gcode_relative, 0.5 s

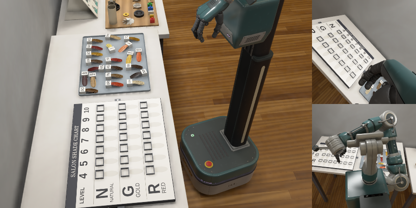R 267 164 341, 0 0 -100, 100 0 0, 35, tips 15 22 124, 23 72 125, 6 72 125, -10 41 66, -22 39 60. Base. Camera 786 1052 1070, -24 -64 -73, -94 35 0

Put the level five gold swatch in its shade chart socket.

G91 G1 X-0.2 Y1.5 Z-0.2 A0.0 B0.0 C0.0 S34.6
M100 (base) 92.7 65.9 -0.3
